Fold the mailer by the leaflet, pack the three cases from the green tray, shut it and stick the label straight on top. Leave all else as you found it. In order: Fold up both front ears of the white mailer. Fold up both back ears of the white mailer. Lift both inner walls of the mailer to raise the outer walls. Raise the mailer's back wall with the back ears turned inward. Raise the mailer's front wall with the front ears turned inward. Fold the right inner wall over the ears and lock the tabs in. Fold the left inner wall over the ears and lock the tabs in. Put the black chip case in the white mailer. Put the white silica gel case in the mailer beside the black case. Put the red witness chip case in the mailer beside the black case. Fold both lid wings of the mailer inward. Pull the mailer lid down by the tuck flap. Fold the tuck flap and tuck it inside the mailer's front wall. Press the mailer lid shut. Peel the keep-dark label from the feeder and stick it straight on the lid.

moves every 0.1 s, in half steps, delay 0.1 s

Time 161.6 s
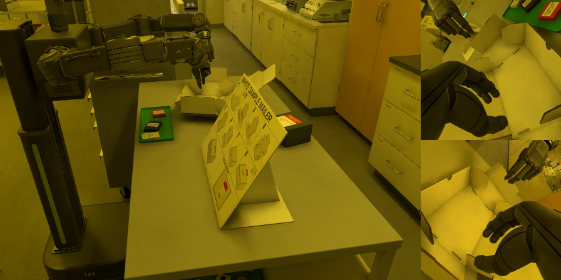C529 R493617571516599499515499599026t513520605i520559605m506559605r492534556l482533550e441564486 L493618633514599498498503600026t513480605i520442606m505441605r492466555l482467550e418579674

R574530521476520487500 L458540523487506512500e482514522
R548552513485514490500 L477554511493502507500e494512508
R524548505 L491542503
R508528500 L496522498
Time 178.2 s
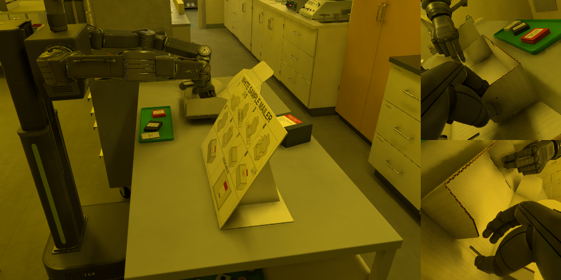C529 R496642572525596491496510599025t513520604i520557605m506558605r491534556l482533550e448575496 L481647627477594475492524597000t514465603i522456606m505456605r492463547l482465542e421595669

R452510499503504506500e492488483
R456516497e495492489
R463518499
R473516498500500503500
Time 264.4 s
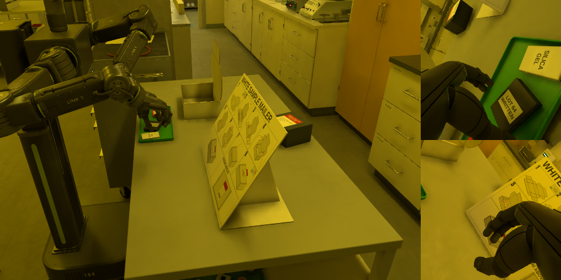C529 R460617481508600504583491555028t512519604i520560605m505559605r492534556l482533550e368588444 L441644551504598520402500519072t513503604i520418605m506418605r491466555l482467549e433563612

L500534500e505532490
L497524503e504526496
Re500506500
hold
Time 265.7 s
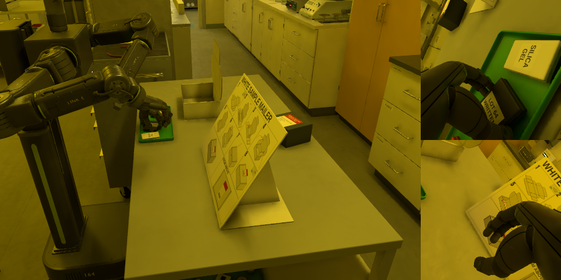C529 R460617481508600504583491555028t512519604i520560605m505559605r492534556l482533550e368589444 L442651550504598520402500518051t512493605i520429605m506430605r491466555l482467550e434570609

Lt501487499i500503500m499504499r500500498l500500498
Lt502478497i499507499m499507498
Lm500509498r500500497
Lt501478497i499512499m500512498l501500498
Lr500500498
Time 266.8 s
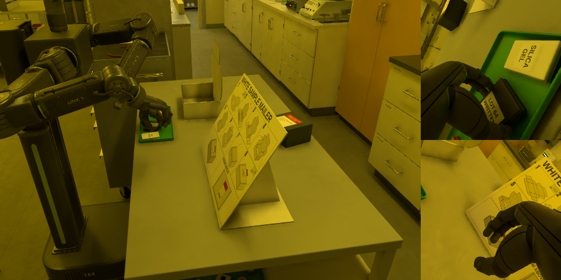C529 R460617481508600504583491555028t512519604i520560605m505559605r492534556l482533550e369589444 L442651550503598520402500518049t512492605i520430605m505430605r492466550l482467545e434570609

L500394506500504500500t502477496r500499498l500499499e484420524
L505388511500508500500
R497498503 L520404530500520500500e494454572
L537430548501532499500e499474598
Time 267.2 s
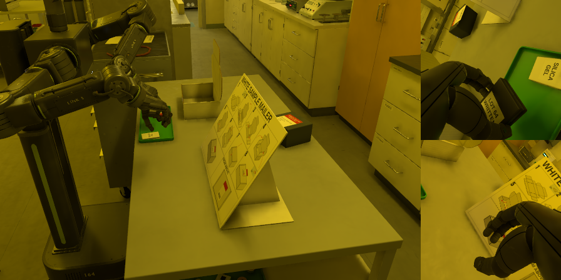C529 R460617481508600504583491555028t512519604i520560605m505559605r492534556l482533550e369589444 L443633551504598520402500521049t513491605i520430605m505430605r492466548l482466543e431558613

L546462561501540499500e496480606
L550482565500544500500
L550494565500544500500e491508610
L550498565500544500500
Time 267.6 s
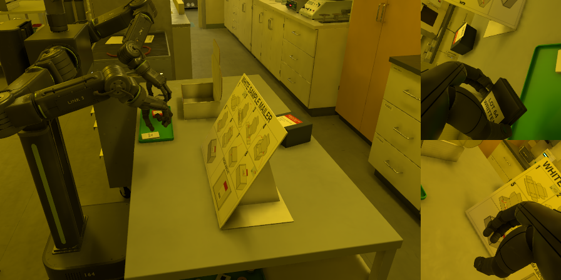C529 R460617481508600504583491555028t512519604i520560605m505559605r492534556l482533550e369589444 L451626561509598519410500544049t513491605i520429605m505430605r492465548l482466543e430554631

L550500568500544500500
L550500568500544500500
L550500568500544500500t500478496r500499499l500499499
L552500567500544500500
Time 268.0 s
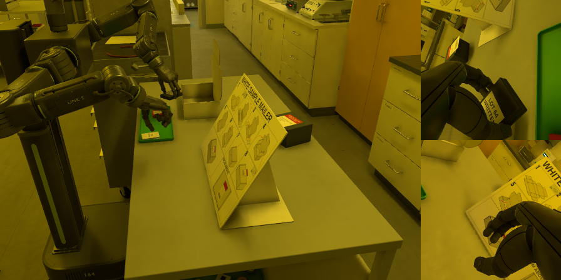C529 R460617481508600504583491555028t512519604i520560605m505559605r492534556l482533550e368589444 L461627572513598516425500567049t513491605i520429605m505430605r492465548l482466543e427556650

L552500567500546500500e470502561
L552498567499546499500
L552498567499544499500
L552496567499544499500
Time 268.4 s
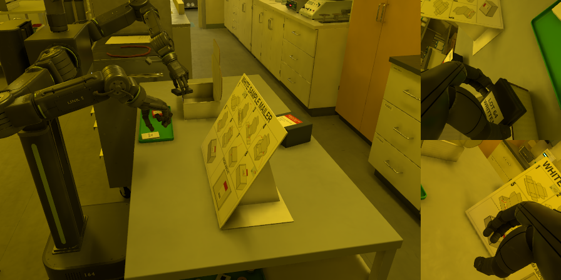C529 R460617481508600504583491555028t512519604i520560605m505559605r492534556l482533550e368589444 L470627584517598511447500585049t512491604i520430605m505430605r492465547l482465542e422557662

L555498567500544497500
L555500567500546497500
L552504567501546499500
L546516564500544500500
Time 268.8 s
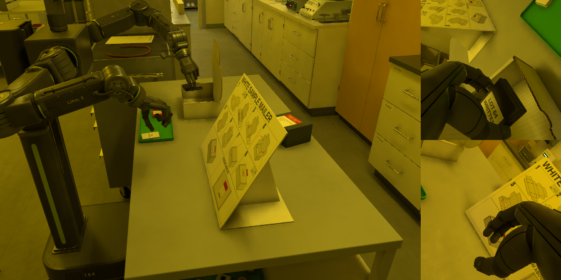C529 R460617481508600504583491555028t512519604i520560605m505559605r492534556l482533550e368589444 L480627595520598506471500596049t512491604i520430605m505430605r492465547l482465542e419564669

L533544546499532499500
L519576526499518499500
L505596511t502478496r499499500e512556492
L501598504e512546489
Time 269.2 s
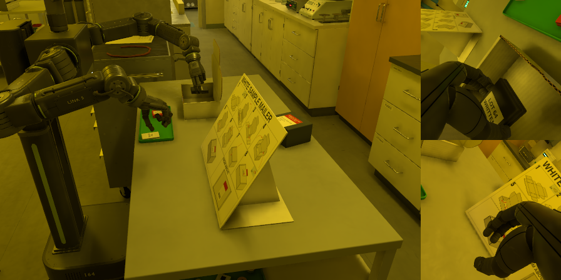C529 R460617481508600504583491555028t512519604i520560605m505559605r492534556l482533550e368589444 L486636602520598502488501599049t512491604i520430605m505430605r492465547l482465542e420577671

L497584503501502499500
L496566501
L497538500
hold
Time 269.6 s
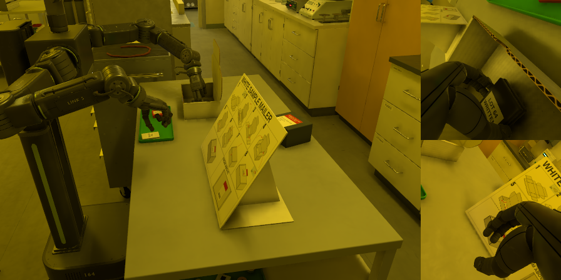C529 R460617481508600504583491555028t512519604i520560605m505559605r492534556l482533550e368590444 L486650602521598502490500599049t512491604i520430605m505430605r491464547l482465542e422585670

hold
L497500503
hold
Lt502483498i500508499m500509498
Lt501494500i500503500m500503500
Lt500501500i500499500m500499500
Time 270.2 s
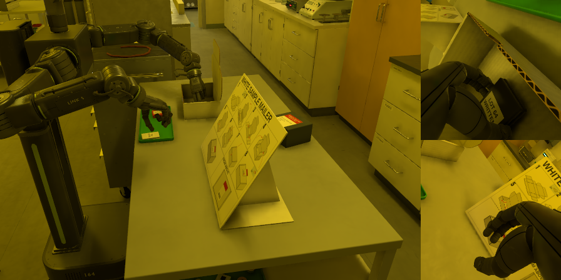C529 R460617481508600504583491555028t512519604i520560605m505559605r492534556l482533550e368590444 L486651602521598502490500599049t512492604i520429605m505430605r491464547l482465542e422586669

Lt499501500i500499500
Lt500501500i500498500m500498500
Lt500502500i500497500m500498500
Lt500506500i500494500m500494500r500501501l500500501
Lt500507500i500491500m500494500r500500503l501502502
Lt500504500i500492500m500496500r500501503l500501503
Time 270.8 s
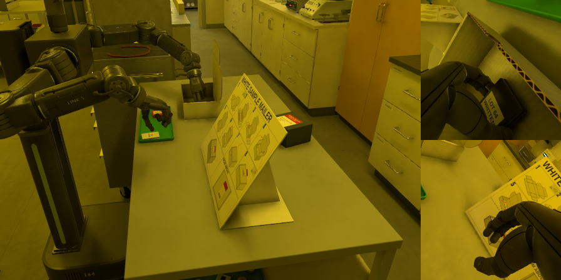C529 R460617481508600504583491555028t512519604i520560605m505559605r492534556l482533550e368590444 L486651602521598502490500599057t512496604i520426605m505426605r491464547l482465543e422586669

Li500497500r501502504l501501505
Li500502500r500501505l500501504
Lt501499500i500504500r500501504
Lr500500503l500501502
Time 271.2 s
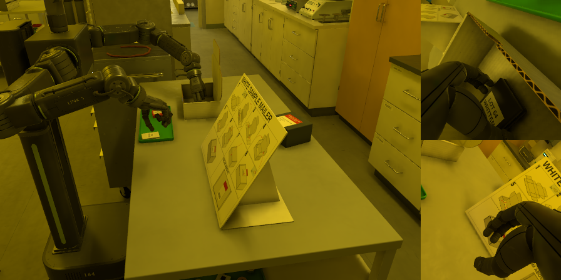C529 R460617481508600504583491555028t512519604i520560605m505559605r492534556l482533550e368590444 L486652602521598502490500599066t512500604i520420605m506422605r492466552l482467547e422586669

hold
Lr500500501
Ll500499501
L499492501m500499500
L499458501t500501500
L497418500
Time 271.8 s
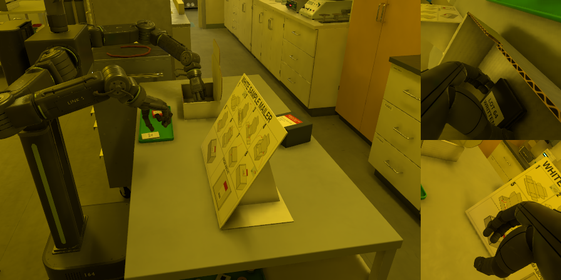C529 R460617481508600504583491555028t512519604i520560605m505559605r492534556l482533550e368590444 L486651602521598502490500599064t513499604i520422605m506422605r492466555l482467550e422586669

L492392494e496444507
Re503496500 L485390481499498501500e496436501
L466420450498498504500
L447456418498496507500
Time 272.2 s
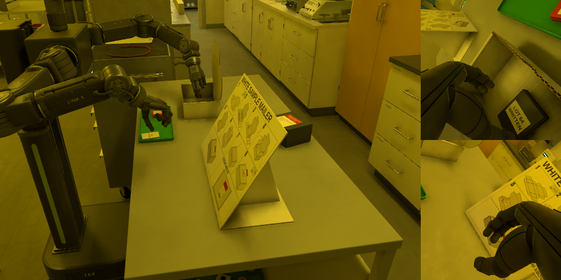C529 R460616481508600504583491555028t512519604i520560605m505559605r492534556l482533550e368588444 L485635601521598502489500599065t513500604i520422605m506422605r492466555l482467550e421577671

L435478396498494510500
L430490390498494510500e524458450
L428492389498494510500e526456440
L425494389498494510500e526454431
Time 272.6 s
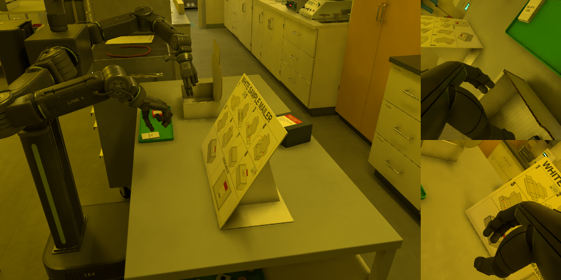C529 R460617481508600504583491555028t512519604i520560605m505559605r492534556l482533550e368589444 L476630585516599502486500599065t513500604i520422605m506422605r492466555l482467550e424569665

L427494388495494510500e525456424
L427494388495494510500
L428494389495494510500
L428492389498494510500
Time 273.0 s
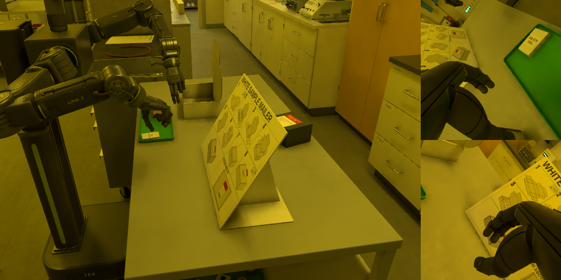C529 R460617481508600504583491555028t512519604i520560605m505559605r492534556l482533550e368589444 L463629565510599502482500598065t513500604i520422605m506422605r492466555l482467550e428561652

L428492389498494510500
L427496390497494508500e504466394
L430508393497494508500e506488398
L436524403497494508500e514526413
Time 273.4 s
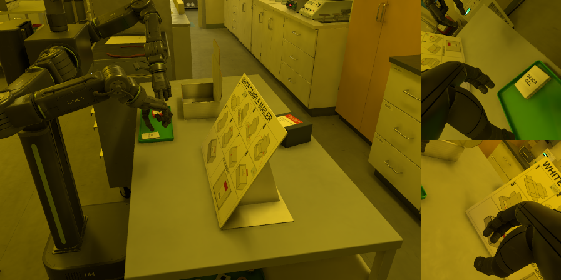C529 R460617481508600504583491555028t512519604i520560605m505559605r492534556l482533550e368589444 L451628544504600501478500598065t513500604i520422605m506422605r492466555l482467550e430555634

L454556431e526578446
L473580462e530612477
L490568487497498500500e521590494
L496536498e510548499
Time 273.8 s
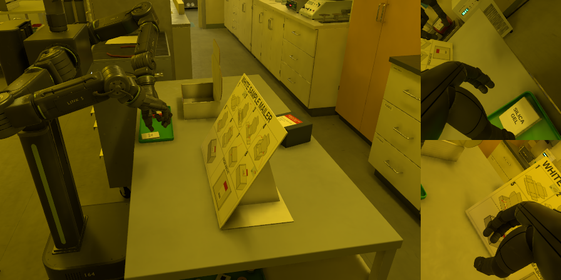C529 R460617481508600504583491555028t512519604i520560605m505559605r492534556l482533550e369589444 L442636530500600501476499597065t513500604i520422605m506422605r492466555l482467550e434564623

Le503516500
hold
L497500503500500500500
L498504504
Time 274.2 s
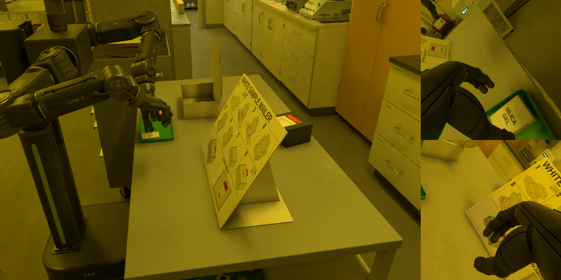C529 R460617481508600504583491555028t512519604i520560605m505559605r492534556l482533550e368589444 L442641530501600500475500597065t513500604i520422605m506422605r492466555l482467550e435570623

L497522517e505536517
L494538528e506562533
Re503500500 L494542528e506568533
L497532517e504556518
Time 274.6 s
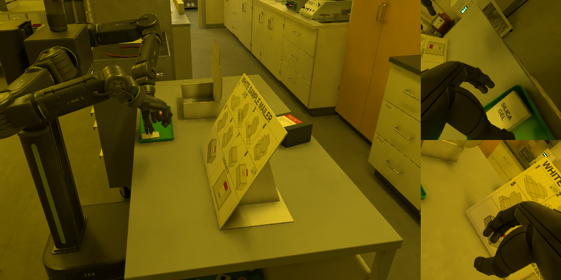C529 R460617481508600504583491555028t512519604i520560605m505559605r492534556l482533550e369589444 L441644532500600500475500597065t513500604i520422605m506422605r492466555l482467550e436575626

L497524506
L497522503
L494514511
L492506521
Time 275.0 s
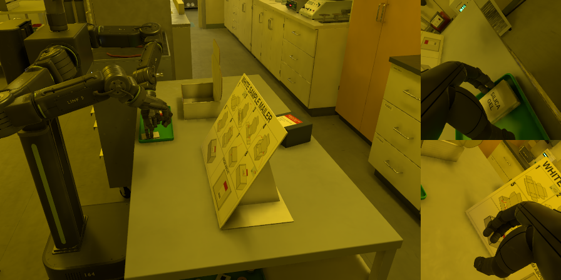C529 R460617481508600504583491555028t512519604i520560605m505559605r492534556l482533550e368589444 L441649534500600500475500597065t513500604i520422605m506421605r492466555l482467550e436583628

L491502528i500499500
L491498528
L494490520
L497482508
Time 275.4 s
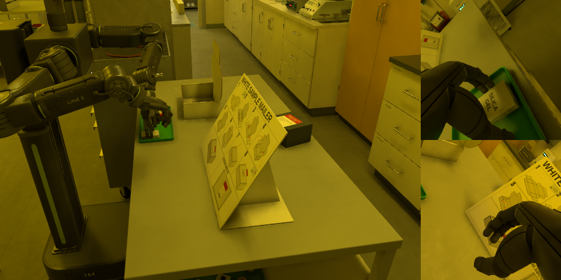C529 R460617481508600504583491555028t512519604i520560605m505559605r492534556l482533550e368589444 L440650538500600500475500597066t513500604i520422605m506421605r492466555l482467550e436583632

L500482492
L505488479
L503494480
hold
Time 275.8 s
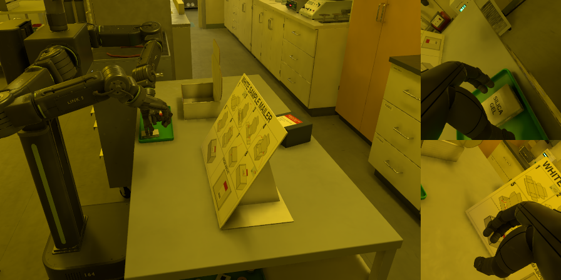C529 R460617481508600504583491555028t512519604i520560605m505559605r492534556l482533550e368589444 L440648537500600500475500597066t513500604i520422605m506421605r492466555l482467550e436582631

hold
hold
L496508501500502500500
L494516503500506500500
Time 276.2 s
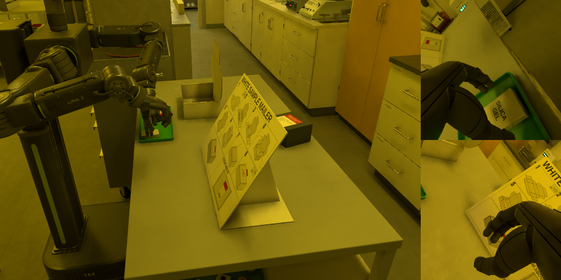C529 R460617481508600504583491555028t512519604i520560605m505559605r492534556l482533550e368589444 L441648536500600500475500597066t513500604i520422605m506421605r492466555l482467550e436582630

L494520503500508500500
L496520504500508500500
L496514504
hold
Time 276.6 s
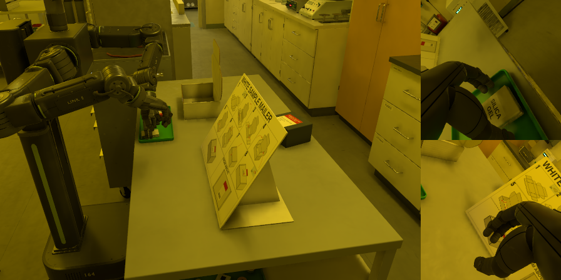C529 R460617481508600504583491555028t512519604i520560605m505559605r492534556l482533550e368589444 L440651536500600500479500598066t513500604i520422605m506421605r492466555l482467550e436583630

hold
Lt500496500i500503500m500503500
Lt500491500i500509500m500509500
Lt500487500i500512500m500512500
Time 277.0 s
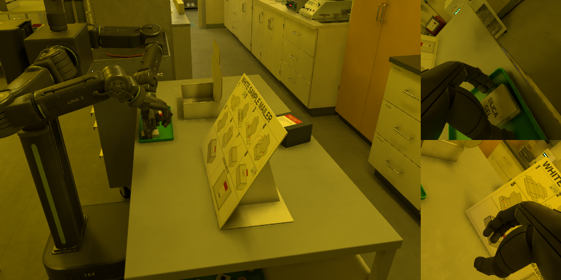C529 R460617481508600504583491555028t512519604i520560605m505559605r492534556l482533550e368589444 L440652536500600500480500598060t513496604i520425605m505423605r492466555l482467550e436584630

Lt500488500i500512500m500512500
Lt500489500i500510500m500512500
Lt500497500i500501500m500501500
Lt501489498i499505499m500502499r500500498l501500498
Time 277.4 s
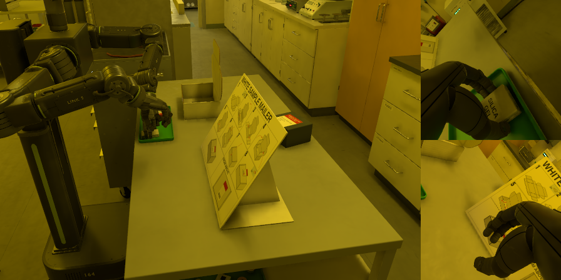C529 R460617481508600504583491555028t512519604i520560605m505559605r492534556l482533550e368589444 L440652536500600500480500598041t513488605i520434606m505434605r492466555l482467550e436584630

Lt502480496i499508498m500505498
Li499510498m500507498r500500497
Lt501479496i499513498m500510498l501500498
Lr500500498
Lr500500498l500500498
Lm499509498r500500498l500500498
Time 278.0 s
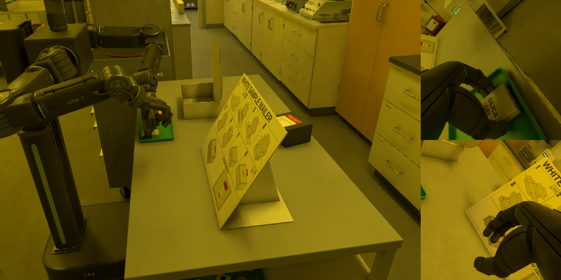C529 R460617481508600504583491555028t512519604i520560605m505559605r492534556l482533550e368589444 L440652536500600500480500598039t513486604i520434605m506434605r492466552l483467547e436584630

hold
L499494501t502479495r500500498l500500498
Re499500499 L499460501e500470500
L499420501e498444507
Re503504500 L500392506499496499500r500499499l500499499e495428513
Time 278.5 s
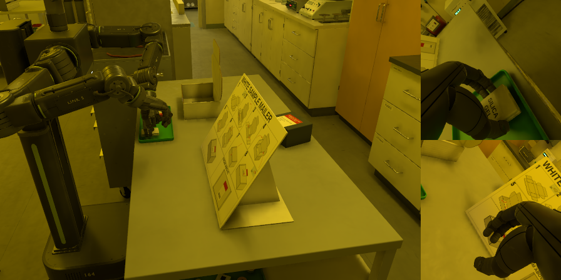C529 R460617481508600504583491555028t512519604i520560605m505559605r492534556l482533550e368589444 L440648536500600500480500598039t513486604i520434605m505434605r492466549l482467544e436583630

L505384511499492499500
L520406527500480500500
L536432541500468500500
L548464551500458500500r500499499l500499499
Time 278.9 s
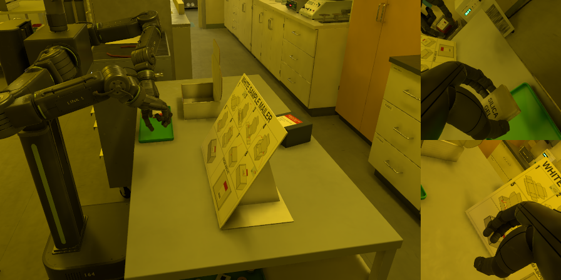C529 R460617481508600504583491555028t512519604i520560605m505559605r492534556l482533550e368589444 L442630539501600500472500596039t513486604i520434605m505434605r492466548l482466544e435570634

L551482554500454500500
L549494555500454500500e491488534
L551498557500454500500e491490531
L551498557500454500500e491490528
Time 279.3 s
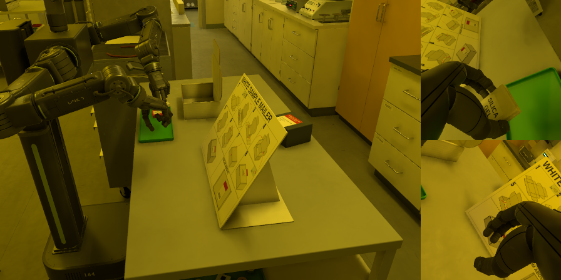C529 R460617481508600504583491555028t512519604i520560605m505559605r492534556l482533550e369589444 L453627549500600500444500583039t513486604i520434605m505434605r492465547l482465543e432566642

L551500557500454500500
L549500555500454500500
L551498557500454500500
L549498555500454500500
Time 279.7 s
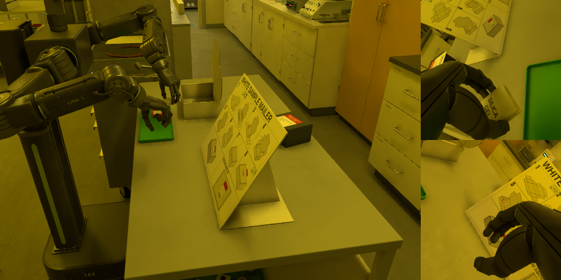C529 R460617481508600504583491555028t512519604i520560605m505559605r492534556l482533550e369589444 L461627558500600499426500567039t513486604i520434605m505434605r492465547l482465543e431566646

L551498557501454499500
L551498557501454499500
L551498557501454499500
L551500557501454499500e497496506
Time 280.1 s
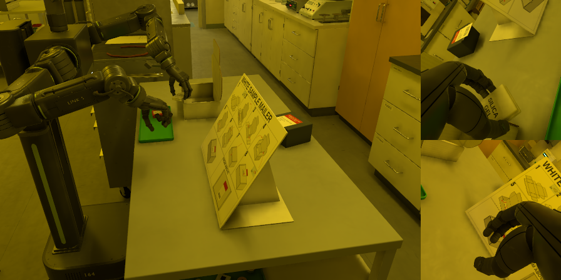C529 R460617481508600504583491555028t512519604i520560605m505559605r492534556l482533550e369589444 L470627567500600500410500543039t513486604i520434605m505434605r492465547l482465543e430566650

L549500555500454500500e499494501
L549498555500454500500
L549498555500454500500
L549502555501454499500
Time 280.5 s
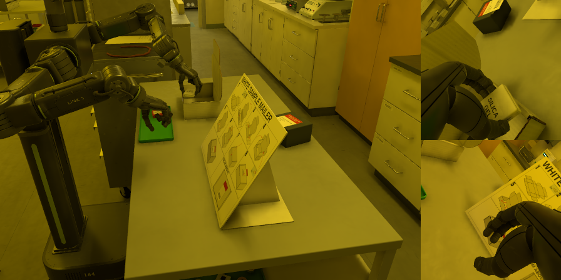C529 R460617481508600504583491555028t512519604i520560605m505559605r492534556l482533550e368589444 L480627577500600499401500516039t513486604i520434605m505434605r492465547l482465543e430566651

L548512554501456499500
L536542541501468499500
L521574525501480499500e510540490
L507596510e513552485
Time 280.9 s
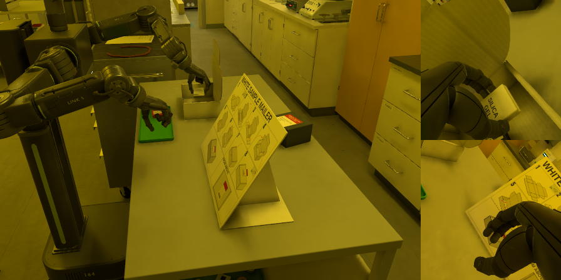C529 R460617481508600504583491555028t512519604i520560605m505559605r492534556l482533550e368589444 L488631585500600500400500493039t513486604i520434605m505434605r492465547l482465543e430568651

L501600504e510554488
L499586501e507550490
L497568500499500499500e506538489
L496540501e503524494
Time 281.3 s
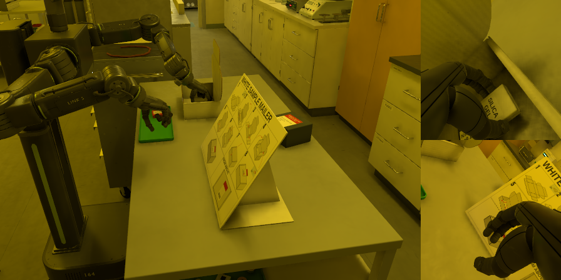C529 R460617481508600504583491555028t512519604i520560605m505559605r492534556l482533550e368590444 L489648586500600500400500490039t513486604i520434605m505434605r492465547l482465543e432577648

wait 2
L499500501
hold
Lt501484497i499509499m500507499r500499500
Lt500495500i500503500m500502500r500499500
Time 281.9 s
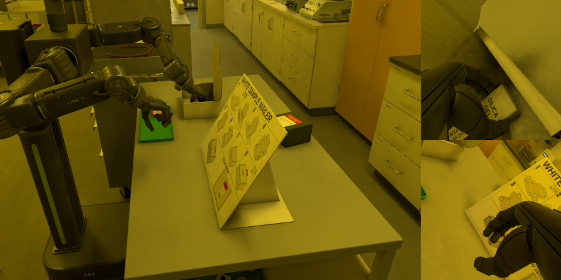C529 R460617481508600504583491555028t512519604i520560605m505559605r492534556l482533550e368590444 L488652586500600500400500490039t513486604i520434605m505434605r492465547l482465543e433580648

Lt500501500i500499500m500499500r500501500
Lt500501500i500499500r500501500
Lt500501500i500498500m500498500
Lt500502500i500498500m500498500
Lt500507500i500495500m500495500r500500501l500500501
Li500495500m500495500r500502502
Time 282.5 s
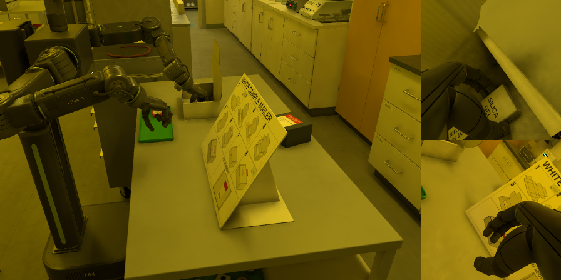C529 R460617481508600504583491555028t512519604i520560605m505559605r492534556l482533550e368590444 L488652586500600500400500490044t512489605i520432605m505432605r492465547l482465543e433580648

Lm500497500r500501505l501502504
Ll501502505
Lr500500503
Lr500500502
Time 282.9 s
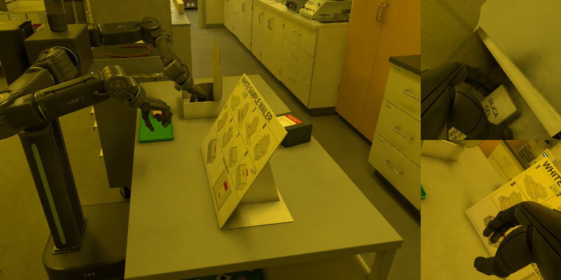C529 R460617481508600504583491555028t512519604i520560605m505559605r492534556l482533550e368590444 L488652586500600500400500490055t512495605i520427605m505427605r492466552l482467546e433580648

Ll500500501
Lr500500502l500500502
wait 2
R492504538500484500500t500494500i500506500m500507500 L497458503r500500501
R484510573499470501500t500489500i500511500m500512500 L497416503
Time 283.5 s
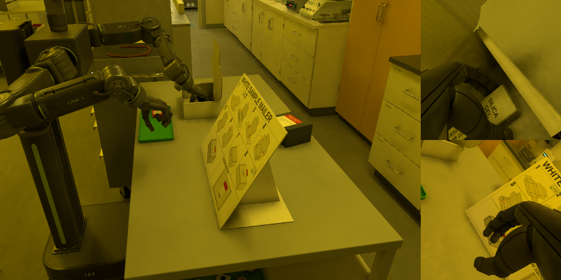C529 R460617481508600504583491555029t512519604i520560605m505559605r492534556l482533550e368590444 L488651586500600500400500490055t512495605i520427605m505427605r492466555l482467550e433580648

R479514600497458503500t500484500i500516500m500516500 L496384507497500500500e487434521
R477514607496456501500t500482500i500517500m500517500 L492378518494500500500e479430531
R477512607497456500500t500486500i500513500m500513500 L486386546486500500500
R477514607497456500500m500508500 L479396574476500498500
